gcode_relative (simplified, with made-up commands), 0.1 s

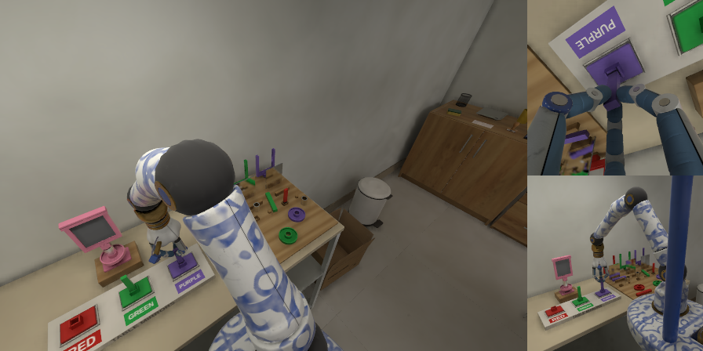R 487 98 980, 0 -3 -100, 87 50 -1, 7, tips 0 -14 146, 9 5 146, -10 5 146. Base. Camera 9 101 1618, 62 -45 -65, -59 -81 0

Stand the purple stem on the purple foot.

G91 G1 X-0.2 Y-0.4 Z-0.6 A0.0 B0.0 C0.0 S0.0
